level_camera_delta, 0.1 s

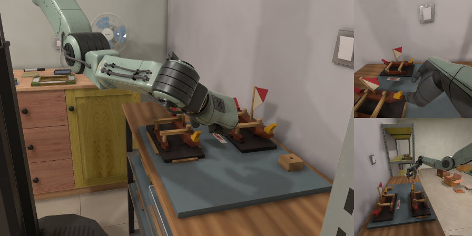R 87 295 727, -15 72 68, 98 2 19, 19, tips 20 29 149, 20 84 150, 8 52 88, -14 48 80. Camera 1293, 1 36 93, 100 -3 0

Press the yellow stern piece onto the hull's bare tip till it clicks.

R501498496499500500501t500500500i500500500m500501501r500500500
